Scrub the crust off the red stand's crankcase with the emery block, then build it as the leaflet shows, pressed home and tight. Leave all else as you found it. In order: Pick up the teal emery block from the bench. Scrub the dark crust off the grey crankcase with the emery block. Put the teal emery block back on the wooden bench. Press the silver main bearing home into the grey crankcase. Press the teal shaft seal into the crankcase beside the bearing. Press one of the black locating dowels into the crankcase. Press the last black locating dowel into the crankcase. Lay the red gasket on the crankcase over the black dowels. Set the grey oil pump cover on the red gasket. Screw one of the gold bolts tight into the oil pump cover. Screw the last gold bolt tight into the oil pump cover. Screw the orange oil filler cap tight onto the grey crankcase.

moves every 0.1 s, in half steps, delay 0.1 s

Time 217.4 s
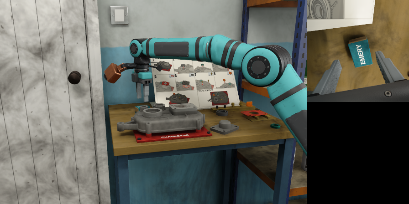C515 R486578546500600500547500412064

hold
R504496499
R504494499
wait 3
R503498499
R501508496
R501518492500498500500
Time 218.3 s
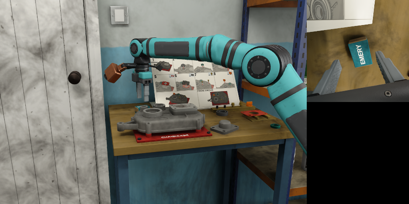C515 R486577546500600500547500412064

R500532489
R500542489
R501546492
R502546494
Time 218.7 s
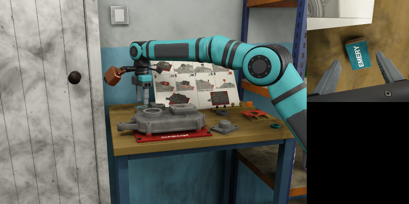C515 R486581545500600500548500412064

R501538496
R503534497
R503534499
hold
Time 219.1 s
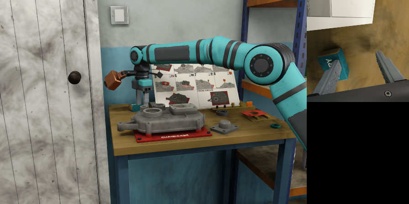C515 R485585544499600503548503412065

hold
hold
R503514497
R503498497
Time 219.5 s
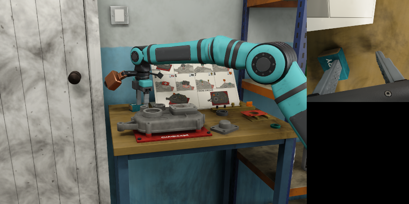C515 R485585544498600504548505412064

R503488497
R501482496492498497500
R489476494494488498500
R474470489496476499522
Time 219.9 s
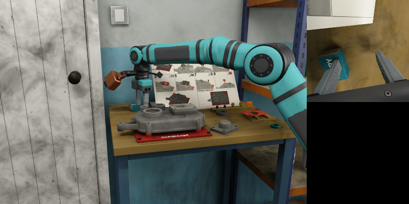C515 R485585544499600502548502412064

R455468489498462499500
R442470490500448500500
R444476497500432500500
R454480505500414500500
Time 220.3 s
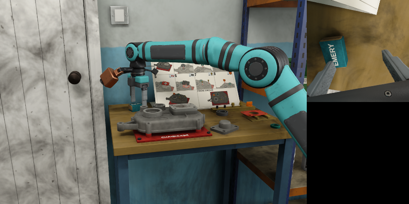C515 R479581543500600500564500423086

R469486515500398500500
R479492522500386500500
R488494528500382500500
R497498533500382500500
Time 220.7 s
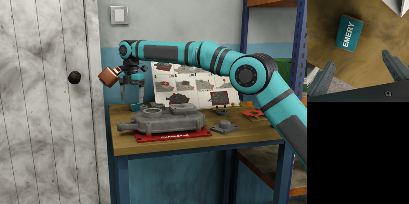C515 R474579544500600500591500458086

R513502541500384500500
R527508545500388500500
R534508544500406500500
R530506534500426500500
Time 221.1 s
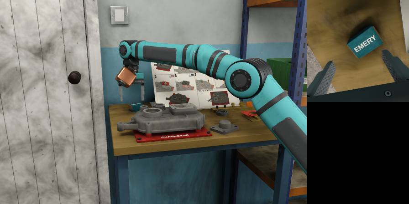C515 R474580551500600500597501524086

R522504521502454501500
hold
hold
R504496501
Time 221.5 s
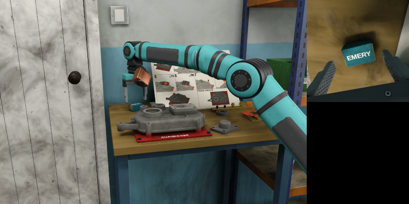C515 R477581554499600500588501548086

hold
hold
R503508499
R503520497
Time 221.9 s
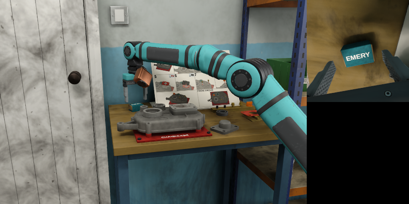C515 R477581555499600500587500548086

R503532497
R503538497
R503538499
R503534499
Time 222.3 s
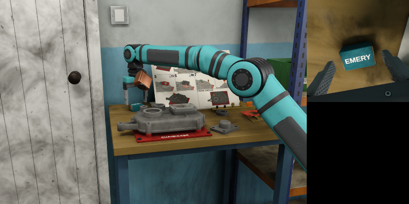C515 R477586554499600500588500548086

R503522499
R503512499
hold
hold
